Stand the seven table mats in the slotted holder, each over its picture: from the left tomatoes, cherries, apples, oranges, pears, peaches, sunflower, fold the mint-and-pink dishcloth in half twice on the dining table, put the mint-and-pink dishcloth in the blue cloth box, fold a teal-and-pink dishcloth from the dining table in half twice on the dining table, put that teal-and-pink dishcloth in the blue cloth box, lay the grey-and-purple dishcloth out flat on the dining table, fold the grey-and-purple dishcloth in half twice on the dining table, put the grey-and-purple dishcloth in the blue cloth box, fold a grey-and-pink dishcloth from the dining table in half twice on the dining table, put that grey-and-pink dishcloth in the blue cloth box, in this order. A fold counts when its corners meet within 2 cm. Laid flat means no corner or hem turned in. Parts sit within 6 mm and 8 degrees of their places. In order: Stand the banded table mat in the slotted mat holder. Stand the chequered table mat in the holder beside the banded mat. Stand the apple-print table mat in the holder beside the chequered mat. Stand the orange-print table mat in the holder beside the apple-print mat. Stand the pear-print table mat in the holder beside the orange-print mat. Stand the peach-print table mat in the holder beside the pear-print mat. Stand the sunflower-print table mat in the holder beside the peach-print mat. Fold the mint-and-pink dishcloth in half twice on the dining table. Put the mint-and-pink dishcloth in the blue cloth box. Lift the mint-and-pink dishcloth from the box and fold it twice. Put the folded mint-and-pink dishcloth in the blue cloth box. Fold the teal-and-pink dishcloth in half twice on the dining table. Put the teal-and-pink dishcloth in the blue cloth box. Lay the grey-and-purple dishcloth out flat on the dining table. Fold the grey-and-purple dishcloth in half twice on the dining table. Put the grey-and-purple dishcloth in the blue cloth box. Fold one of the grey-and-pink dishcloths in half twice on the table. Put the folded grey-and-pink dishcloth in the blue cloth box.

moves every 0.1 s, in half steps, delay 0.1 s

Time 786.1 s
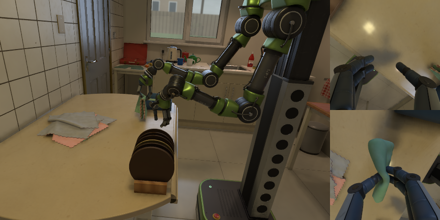C521 R473606569496600498596505526001t500490646i512509647m488509647e577569577 L500610491492599511439486578048t500533645i512468647m488468647e599579469

hold
R508502501500500502500
R514508504500502504500
R526520505499502506500
R533528508497502508500
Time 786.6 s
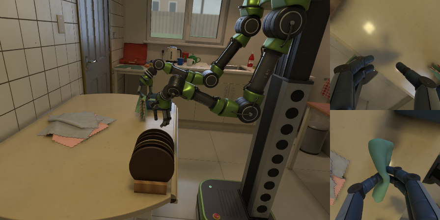C521 R474607570494600498597506525001t500490646i512509647m488509647e580570577 L500610491492599511439486578048t500533645i512468647m488468647e599579469

R543534509497502510500
R547534512497504512500
R551534510496504514500
R553530512496504516500
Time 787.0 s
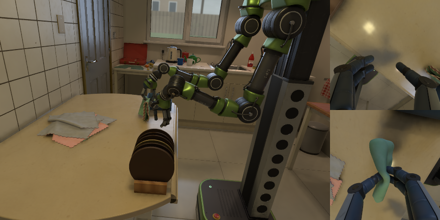C521 R482613572488599496596513523001t500490646i512508647m488508647e591575578 L500610491492599511439486578048t500533645i512468647m488468647e599579469

R553530512496502516500
R553528512496502514500
R549528510496500514500
R545528510498500514500
